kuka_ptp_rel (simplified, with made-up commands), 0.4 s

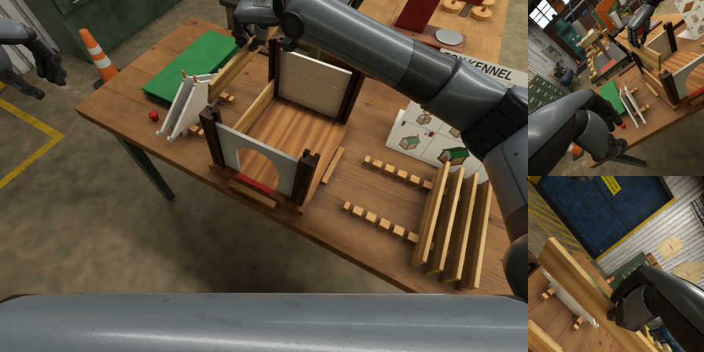R joints 62 39 -53 93 65 -44 -6, 682 38 323, 34 16 -93, 39 87 29, 3, tips 17 37 123, 24 57 124, 6 56 125, -13 54 120. L joints -7 74 28 125 87 -79 3, 477 382 381, 0 0 -100, -91 42 0, 22, tips 17 -27 124, 25 -66 125, 6 -66 124, -14 -66 121. Torso joints 767. Base. Head 0 60. Camera 117 0 685, 50 0 -87, 0 -100 0

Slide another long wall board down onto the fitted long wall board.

R: PTP_REL {A1 -0.89, A2 0.79, A3 -1.20, A4 0.67, A5 -0.48, A6 2.35, A7 -0.24}
R: GRIP(0.0)
L: PTP_REL {A1 -0.12, A2 -0.11, A3 -0.09, A4 -0.05, A5 -0.11, A6 0.13, A7 -0.14}
SET_torso({t1 1.2})
